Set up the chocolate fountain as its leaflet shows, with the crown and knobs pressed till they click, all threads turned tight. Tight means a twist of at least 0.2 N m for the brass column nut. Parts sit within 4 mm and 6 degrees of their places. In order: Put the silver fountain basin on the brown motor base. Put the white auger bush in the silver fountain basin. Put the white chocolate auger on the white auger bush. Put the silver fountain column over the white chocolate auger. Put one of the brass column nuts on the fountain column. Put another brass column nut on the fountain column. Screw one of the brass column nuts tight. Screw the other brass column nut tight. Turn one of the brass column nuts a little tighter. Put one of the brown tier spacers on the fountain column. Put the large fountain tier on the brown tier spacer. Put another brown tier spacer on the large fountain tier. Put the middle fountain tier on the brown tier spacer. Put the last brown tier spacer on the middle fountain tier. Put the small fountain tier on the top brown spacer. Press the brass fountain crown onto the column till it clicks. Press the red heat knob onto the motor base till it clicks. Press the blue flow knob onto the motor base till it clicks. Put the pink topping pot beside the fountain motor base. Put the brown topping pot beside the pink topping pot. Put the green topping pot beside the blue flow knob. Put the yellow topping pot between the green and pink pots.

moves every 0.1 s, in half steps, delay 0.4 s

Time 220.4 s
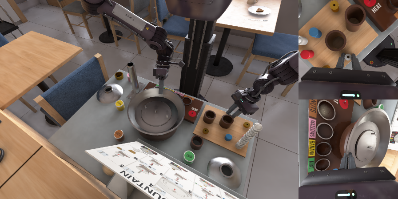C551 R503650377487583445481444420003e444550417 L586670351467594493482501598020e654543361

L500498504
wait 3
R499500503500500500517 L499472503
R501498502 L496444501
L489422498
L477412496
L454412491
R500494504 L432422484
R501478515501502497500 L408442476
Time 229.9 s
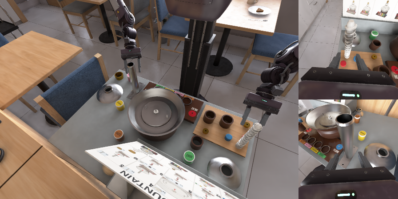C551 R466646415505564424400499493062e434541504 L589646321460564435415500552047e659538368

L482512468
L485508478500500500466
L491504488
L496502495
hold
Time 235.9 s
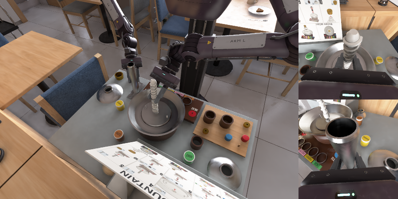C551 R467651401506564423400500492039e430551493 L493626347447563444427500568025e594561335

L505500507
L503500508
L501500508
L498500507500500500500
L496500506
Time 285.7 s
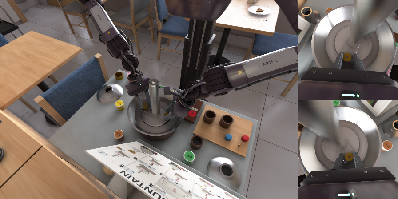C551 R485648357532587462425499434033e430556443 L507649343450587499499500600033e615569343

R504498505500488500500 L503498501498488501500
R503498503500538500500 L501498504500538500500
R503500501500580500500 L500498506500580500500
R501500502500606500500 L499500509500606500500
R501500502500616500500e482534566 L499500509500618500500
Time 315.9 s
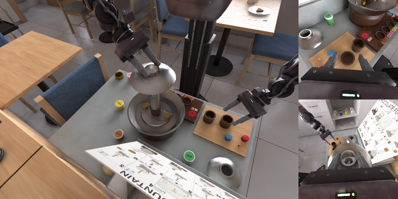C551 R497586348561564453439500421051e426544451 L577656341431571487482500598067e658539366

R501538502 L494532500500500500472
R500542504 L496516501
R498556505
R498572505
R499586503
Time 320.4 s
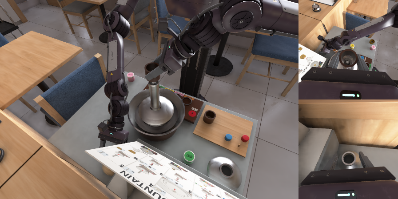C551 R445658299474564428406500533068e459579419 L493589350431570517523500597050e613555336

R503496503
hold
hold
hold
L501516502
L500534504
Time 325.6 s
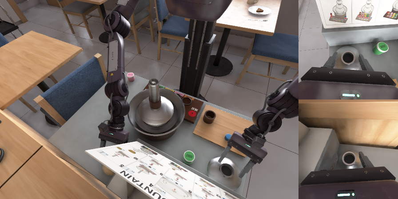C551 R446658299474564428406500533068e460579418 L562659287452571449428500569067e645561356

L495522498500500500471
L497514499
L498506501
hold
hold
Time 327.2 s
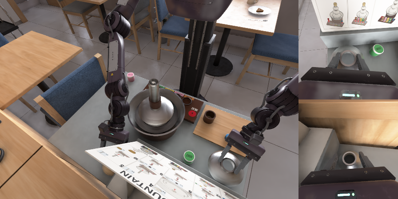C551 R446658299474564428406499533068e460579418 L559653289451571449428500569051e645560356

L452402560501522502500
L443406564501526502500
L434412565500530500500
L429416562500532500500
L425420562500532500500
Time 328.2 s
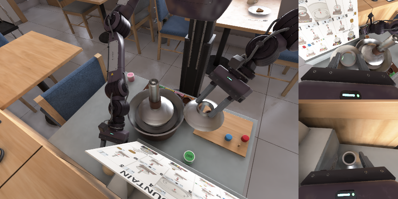C551 R446658299474564428406500533068e460579418 L530600323435571472461500592051e650545356

L413446564501526502500
L413454564501524502500
L425476557500520500500
L441500547498514501500
L464524530499510503500
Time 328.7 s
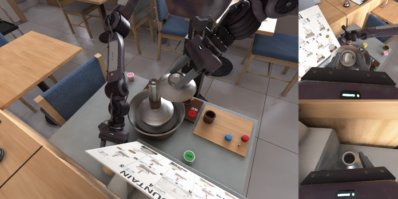C551 R446658299474564428406499533068e460579418 L510584338430571490487500599051e633550344

L484538514501508502500
L498526505
hold
L501498502
hold
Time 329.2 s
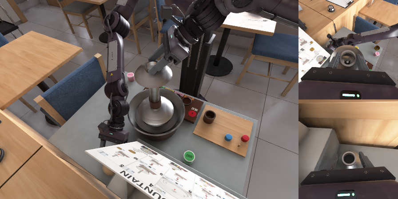C551 R446658299475564428406500533068e459579419 L494585350429570502502500600051e613556337

L500500504
L501514504
L501530504
L501536502
L501534502
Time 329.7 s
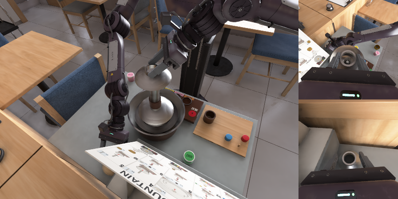C551 R446658299474564428406500533068e459579419 L494586350429570502503500600051e614557337

L501536504
L500540504
L499554503
L501570502
L501574502
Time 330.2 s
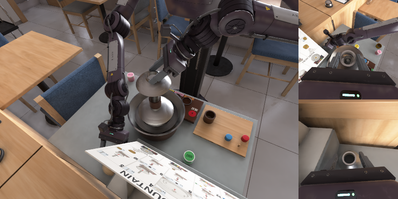C551 R446658299475564428406500533068e459579419 L494595350429570502503500600051e615560338

L501572502
L501558504
L501540502
L501530504
L500522504
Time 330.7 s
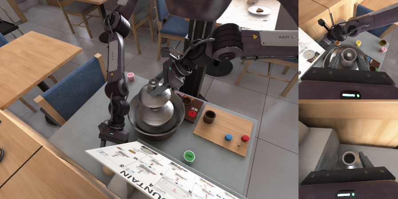C551 R446658299474564428406500533068e460579418 L494612350429570502503500600051e618566342

L500512504
hold
L501502502499500498500
hold
L501502502499500498512
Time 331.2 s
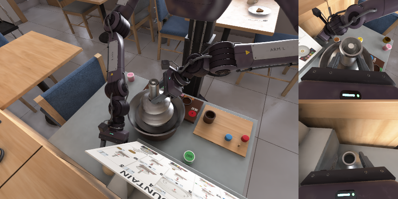C551 R446658299474564428406500533068e459579418 L494622350428570502503500600051e619570344

L501500502
L501498502
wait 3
L504498505
L525500504
L551504500
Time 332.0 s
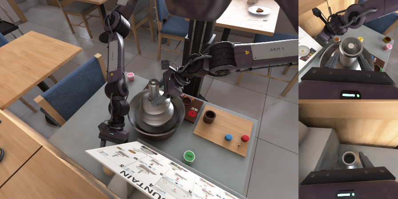C551 R446658299475564428406500533068e460579418 L494622350429570502503500600063e619570344

L572510499
L584516501500500500503
L596526499
L606538497
L610548498
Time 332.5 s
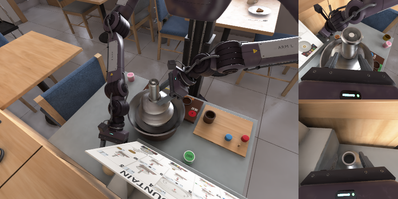C551 R446658299475564428406500533068e459579419 L504624349429570502503500600063e628567347

L610554498
L608558498
L606562499
L601566501
L589568505
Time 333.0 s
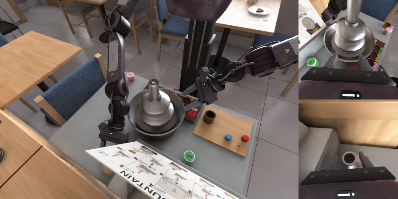C551 R446658299474564428406499533068e460579418 L532635348429570502502500600066e649553358

L563560509499500498500
L535546508
L513526506
hold
hold
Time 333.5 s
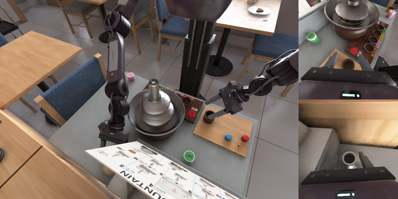C551 R446658299474564428406499533068e460579418 L556651347429571502503500600066e655546363

hold
L497518503
L495538504
L491542503
L492536501500500500473
L494524502
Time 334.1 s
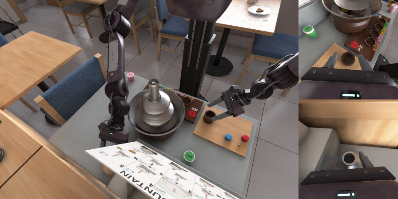C551 R446658299474564428406500533068e460579418 L559656348429571501503501600066e654549363

L499510503
hold
hold
hold
hold
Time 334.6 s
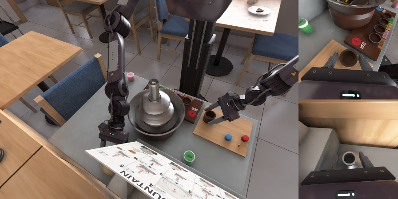C551 R446658299475564428406500533068e460579418 L557666348429571502503500600055e651556362

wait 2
L494472500
L485442495
L470412488
L460392485
L457384482
L456382480
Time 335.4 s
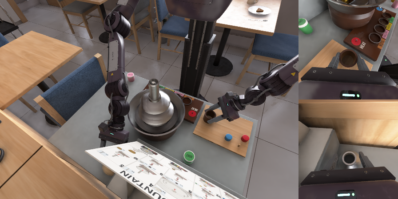C551 R446658299474564428406499533068e460579418 L557662348429571501503500600050e653553362

L454382481
L453384483
L450384485
L445386488
L438392493
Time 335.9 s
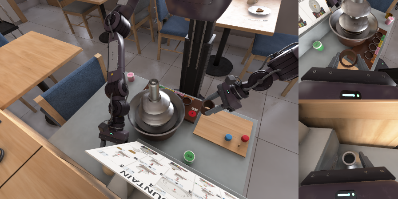C551 R446658299474564428406500533068e460579418 L547636343430571501503501600050e655542362

L429396498e456530450
L417406507e438536436
L408416517500500500500e415544427
L400434528
L394452535
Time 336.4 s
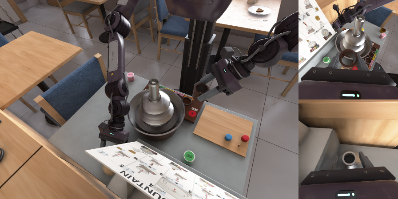C551 R446658299474564428406499533068e460579418 L531602339429571502502500600050e650543357

L395474539
L408494538
L440518528
L471532515
L494524507
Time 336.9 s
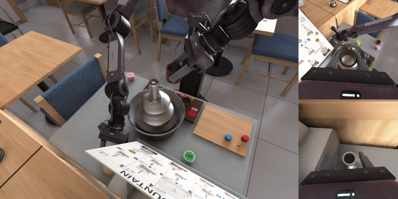C551 R446658299474564428406500533068e460579418 L507585344430571502502500600050e628552341

L501508504
hold
hold
R496510501498502501500 L500514504
R493522498 L501530504
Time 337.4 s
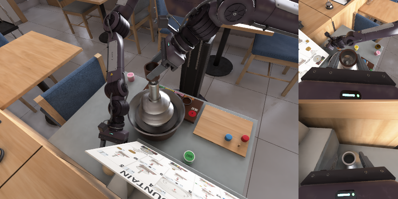C551 R446658299474564428406500533068e459579419 L493589350429571502502500600050e613558337

R495528498 L503536503
R497522497500500500471 L503534501
R500514500 L501536502
L501540502
R500498506 L499552503
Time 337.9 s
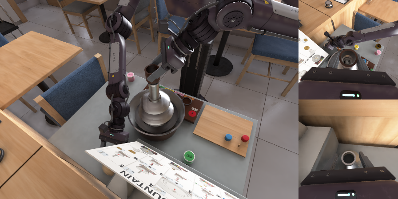C551 R445661298474564428406499534068e463580417 L493592350430571502503500600050e613559338

L500562504
L500554504
L501540502
L501530502
L501524502
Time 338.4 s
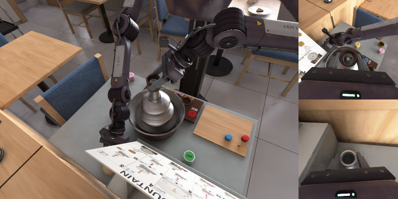C551 R444665297474564428406499534051e469580413 L493606350430571502503500600050e616565341

L500514504
hold
hold
hold
hold
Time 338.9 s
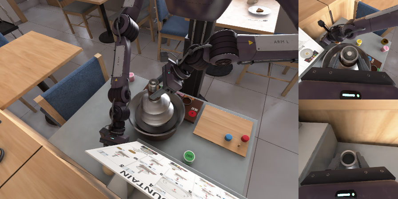C551 R444665297474564428406499534051e469580413 L493616350429571502502500600050e617568343

R500496506
hold
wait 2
R498470507500496500500 L500500504499500498514
R500442511500492500500 L500498504
R495416521499486498500
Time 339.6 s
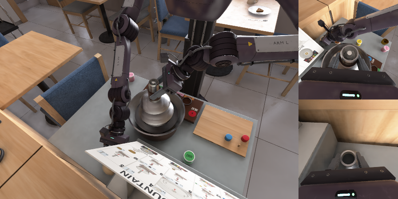C551 R444665298474564428406499534051e469580413 L493616350429570501502500600050e618568343

R497404533499480498500 L500498504500500500500
R498394546498474501500
R499390554498468501500 L503498503
R499390560500464500500 L522498502
R500392564500460500500 L549500501500500500476
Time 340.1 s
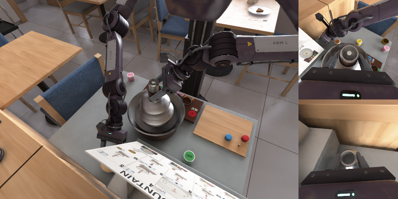C551 R445655300478564426404500528051e455577421 L493616350429571501502500600064e617568343

R512394566500458500500 L580512496501492497500
R525396568500458500500 L602528492500482496500
R541400566500456500500 L610544487500472496500
R555404563499454498500 L615558483500462494500
R569412560499456498500 L616566479501456491500
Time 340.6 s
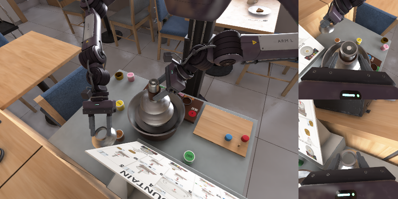C551 R444624316504564423400499494051e431560445 L500616350430571501502500600064e627565345

R580420556502458499500 L614566475503450490500
R591428552502458499500 L615564470505446490500
R598434545500458500500 L618562467505444490500
R601442544499462498500 L620558462507444489500
R601448544499468498500 L621554459507444491500
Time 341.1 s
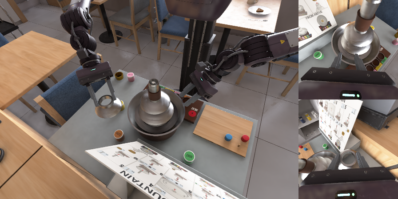C551 R457601331531563429409499459051e426551455 L528629345436575482473500596040e646556356

R596462541500472500500 L621552458508446493500
R586478537500478500500 L619550458508450493500
R561504527499484498500 L616548457506456493500
R532524516499490498500e502504493 L611546459507462495500
R512522508e500500496 L586542468506472498500
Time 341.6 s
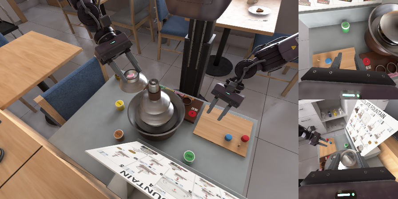C551 R483585343554564445429500430051e425545454 L560646335460582459428500570040e654546363

R501506504500498500500e501502497 L556534479504482499500
L529520491501490497500
L510506498
R500500504
hold
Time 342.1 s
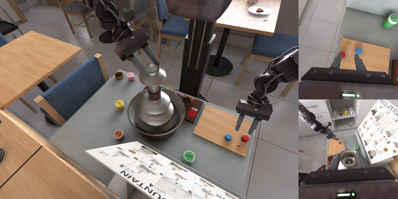C551 R497586349561564453439500421051e426545451 L591660322481586453407500536040e656543364

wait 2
R499498503
R496500501
hold
R499498503
hold
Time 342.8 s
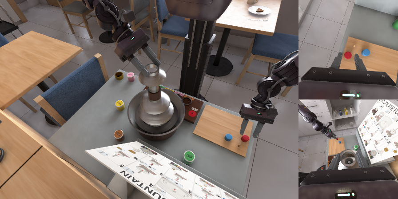C551 R497586349561564453439500421051e426546451 L593662321484587453406500534040e656543364

hold
R503514503
R507532502
R505536502
R501534504
R500540504
R499546503
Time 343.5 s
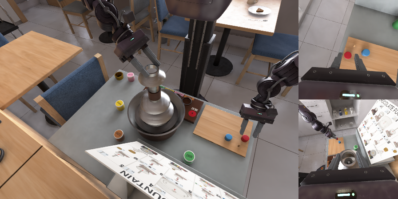C551 R497587348561564453439500421051e426546451 L593662321484587453406500534040e656543364

R499548503
R500544504
R500536504
R499526503
R499514503
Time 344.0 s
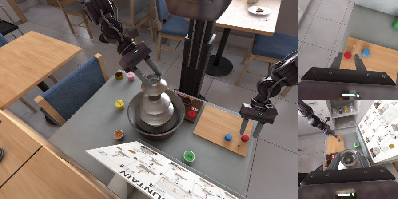C551 R498600348561564453439500421051e427552451 L593662321484587453406500534040e656543364

R500504504
hold
hold
R500502504500500500513
R500500504
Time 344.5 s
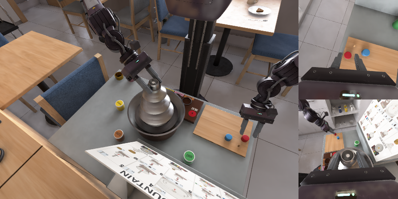C551 R498607348561564453439500421051e427554451 L593662321484587453406500534040e656543364

hold
hold
hold
R496498506
R479502518500504500500
R461508534500510500500
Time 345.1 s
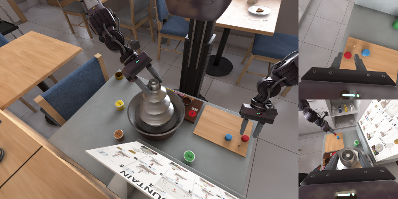C551 R498608348561564453439500421064e427554451 L593662321484587453406500534040e656543364

R448518549500516500500
R443528559500520500505
R438544570501528502500
R435556577501536502500
R432562581500544500500
